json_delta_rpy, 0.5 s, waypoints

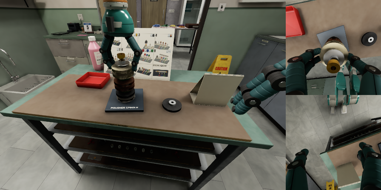R 370 -107 195, 0 0 -100, 0 100 0, 126, tips 0 -75 146, 12 74 147, -12 74 147. L 463 267 166, 0 1 -100, 15 -99 -1, 64, tips 0 43 146, 12 -38 146, -12 -39 147. Base. Camera 184 41 305, 70 38 -60, 47 -88 0

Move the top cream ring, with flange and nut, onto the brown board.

{"right": {"position": {"x": 0.0, "y": -0.1, "z": 0.1}}, "left": {"position": {"x": 0.0, "y": 0.1, "z": 10.4}, "rotation": {"roll": -0.1, "pitch": 0.0, "yaw": 0.0}, "grip": 0.39, "thumb": {"thumb_x": 0.0, "thumb_y": -22.6, "thumb_z": -3.8}, "index": {"index_x": 0.0, "index_y": 19.4, "index_z": -3.9}, "middle": {"middle_x": 0.0, "middle_y": 20.5, "middle_z": -3.9}}, "base": {"forward": -0.1, "left": -0.1, "turn_left": 0.0}}
